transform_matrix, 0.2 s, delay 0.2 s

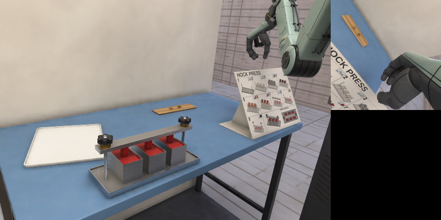R 633 -102 331, 8 -37 -92, 83 54 -14, 29, tips 20 32 148, 30 80 150, 8 80 149, -13 48 80. Base. Camera -477 515 448, 93 -15 -33, -14 -99 6
matrix: -0.549 0.832 0.083 0.633 0.756 0.537 -0.374 -0.102 -0.356 -0.142 -0.924 0.331; gripper: 0.029; thumb: 0.020 0.032 0.148; index: 0.030 0.080 0.150; middle: 0.008 0.080 0.149; ring: -0.013 0.048 0.080
base: 0.000 0.000 0.000

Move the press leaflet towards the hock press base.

matrix: -0.484 0.873 0.061 0.652 0.787 0.464 -0.406 -0.120 -0.383 -0.148 -0.912 0.297
